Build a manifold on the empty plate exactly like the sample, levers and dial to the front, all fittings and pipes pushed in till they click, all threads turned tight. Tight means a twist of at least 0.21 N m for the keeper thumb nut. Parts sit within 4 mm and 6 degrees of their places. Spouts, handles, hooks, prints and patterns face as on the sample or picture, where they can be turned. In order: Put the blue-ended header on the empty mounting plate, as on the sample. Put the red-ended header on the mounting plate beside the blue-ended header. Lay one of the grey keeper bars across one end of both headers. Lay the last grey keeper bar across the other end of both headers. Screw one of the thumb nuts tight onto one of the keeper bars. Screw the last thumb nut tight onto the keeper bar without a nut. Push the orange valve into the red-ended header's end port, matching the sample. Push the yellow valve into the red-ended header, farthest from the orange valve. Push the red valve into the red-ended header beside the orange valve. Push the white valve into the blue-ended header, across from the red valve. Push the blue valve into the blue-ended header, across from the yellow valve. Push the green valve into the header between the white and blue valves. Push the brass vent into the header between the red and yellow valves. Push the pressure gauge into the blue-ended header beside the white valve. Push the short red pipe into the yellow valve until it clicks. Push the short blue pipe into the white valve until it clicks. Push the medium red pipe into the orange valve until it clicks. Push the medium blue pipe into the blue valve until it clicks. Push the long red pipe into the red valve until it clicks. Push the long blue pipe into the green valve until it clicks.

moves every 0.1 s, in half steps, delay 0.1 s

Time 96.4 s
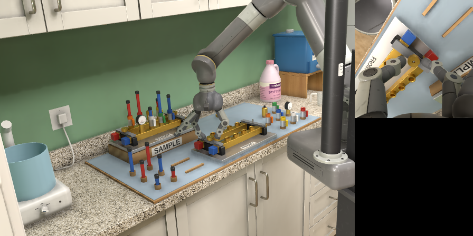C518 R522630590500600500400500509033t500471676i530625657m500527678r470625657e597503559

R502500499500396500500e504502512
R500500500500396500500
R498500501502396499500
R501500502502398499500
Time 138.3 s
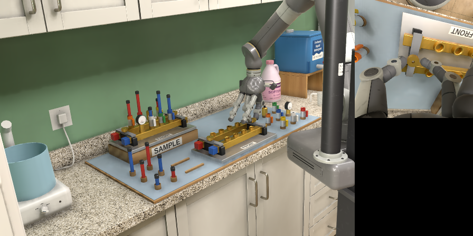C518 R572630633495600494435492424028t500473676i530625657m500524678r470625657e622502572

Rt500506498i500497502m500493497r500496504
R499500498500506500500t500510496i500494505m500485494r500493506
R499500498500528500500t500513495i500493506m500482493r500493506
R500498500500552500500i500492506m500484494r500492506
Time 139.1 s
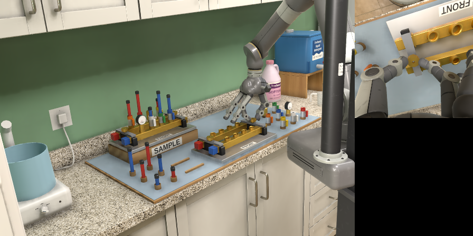C518 R572630633493600498405493470022t500476675i530612667m500520677r470612667e620501569

R499500498499594494500i500492505r500494504
R499500498499592494500i500492504r500493504
R499500498497592495500
R500500500496596496500i500496502r500498501
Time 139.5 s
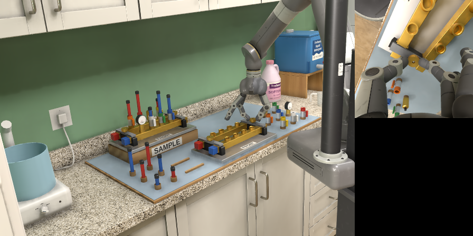C518 R571630633497600501408496540022t500476675i530603673m500521677r470604673e616500566

R500500500496600496500i500495502r500498501
R502500499496600497500
R501500497499600498500
R501500497500602500500
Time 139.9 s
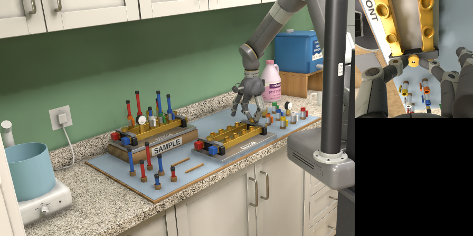C518 R571630633500600500460500591021t500476675i530596676m500521677r470600674e612501566

R501502497500602500500
R501502497498602501500
R501502497498602501500
R501502497500600500500
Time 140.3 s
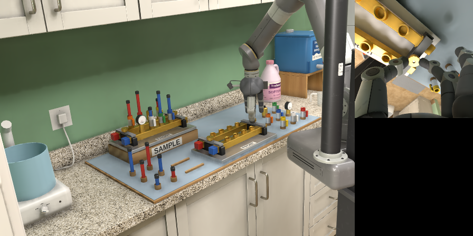C518 R571630633500600500536500593021t500477675i530595676m500521677r470599675e610501564

R501502497500600500500
R501502497498602501500
R500502496498602501500
R500502496500600500500
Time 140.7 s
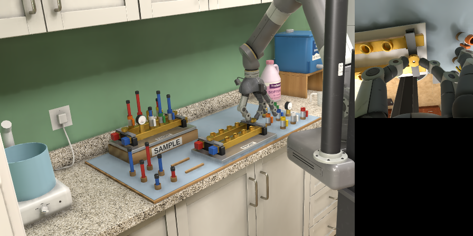C518 R572630633500600500591500542021t500477675i530595676m500521677r470599675e607501562

R500502496500600500500
R498502496498602501500
R499500498498602501500
R499500498497604499500
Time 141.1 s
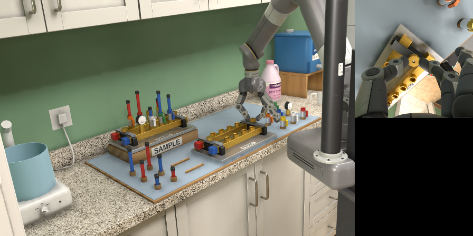C518 R572630633500600500594500467021t500477675i530595676m500521677r470599675e604501561

R498502496497598499500
R498502496496584497500
R499500498496558497500
R499502498499528498500
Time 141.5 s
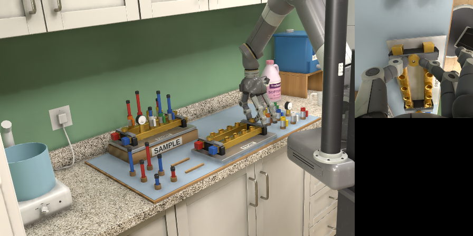C518 R572630633500600499549498413021t500476675i530595676m500521677r470599675e600502559

R499502498500506500500
hold
hold
Rt500507498m500490497r500499500
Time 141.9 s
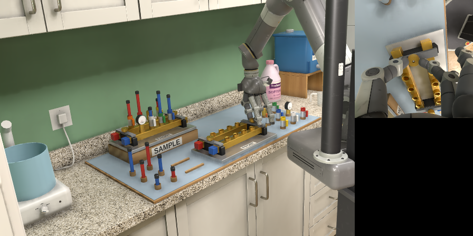C518 R572630633501600498537498407021t500476675i530595676m500521677r470599675e599502559

R499502498500498500500t500501500m500499500r500499500
Rt500499500m500501500r500501500
R499502498500492500500t500498500m500502500r500501500
R499502498501470502500t500497500m500503500
R499500498504446503500
R502500499504422503500
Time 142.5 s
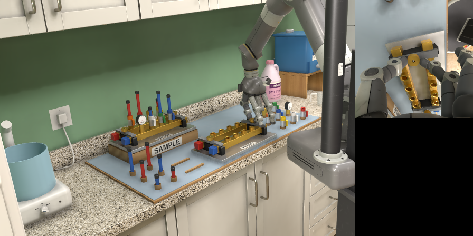C518 R571630633501600498547498412027t500473676i530595676m500523678r470600675e599502559

R502500499503406501500i500511494m500501500r500509494
R500500500500400500500t500499500i500517491m500501500r500514491
R498500501500398500500i500517490m500502500r500515490
R500500500500398500500t500499500i500515490r500516489
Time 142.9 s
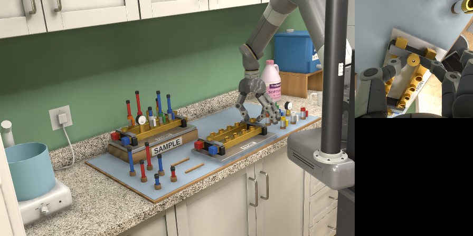C518 R572630632500600500587500451030t500472676i530600673m500525678r470604672e603501560

R502500499500400500500i500513490r500512491
R500498500500400500500i500510492r500508493
R500498500500398500500i500507495
R500500500500398500500r500502498
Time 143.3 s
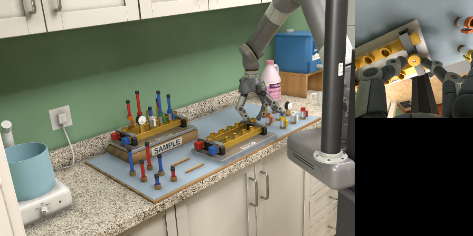C518 R571630632500600500593500536032t500471676i530621660m500527678r470623658e606501562

R500500500500400500500r500503497
R500500500500402500500r500503497
R500500500500414500500r500505496
R500500500500432500500r500503497
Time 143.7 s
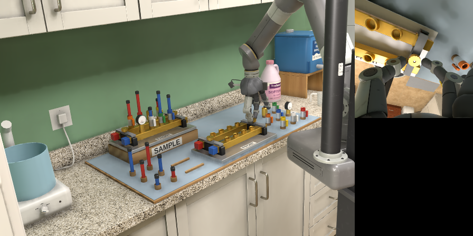C518 R571630633500600501542500591032t500471676i530625657m500527678r470620661e609501563

R500500500500460500500
Rr500505496
Rr500503497
hold
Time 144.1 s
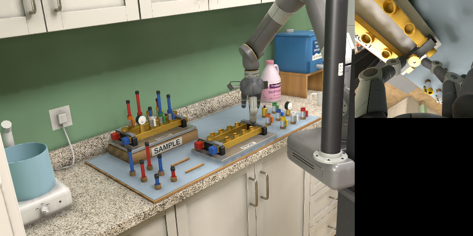C518 R571630633500600501510499600032t500471676i530624657m500527678r470620662e611501564

Rt500504500m500497500r500504496
R503504501t500505500m500496500
R503506501500502500500t500505500
Rt500505500m500501500
